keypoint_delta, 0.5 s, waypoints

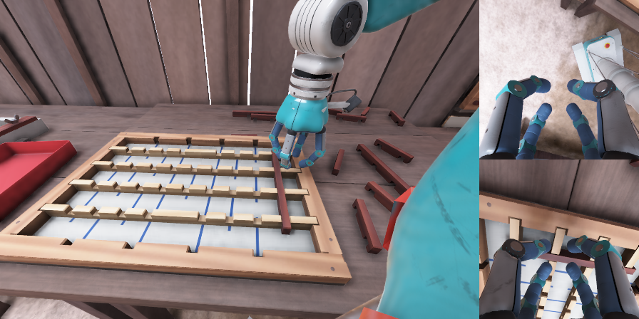R 106 215 283, -1 100 0, -58 -1 -81, 30, tips 0 -22 123, 22 0 123, 0 21 123, -22 0 123. L -435 51 -65, 1 100 -1, 39 0 92, 31, tips 0 22 123, 22 0 123, 0 -22 123, -22 0 123. Base. Head -43 38. Camera 278, 0 61 79, 100 0 0

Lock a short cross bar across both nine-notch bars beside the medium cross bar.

R583501545477501513528501485t500500500i500500500m500500500r500500500 L500500500502500504499500495t500501499i500500500m500500500r500500500 B500500500
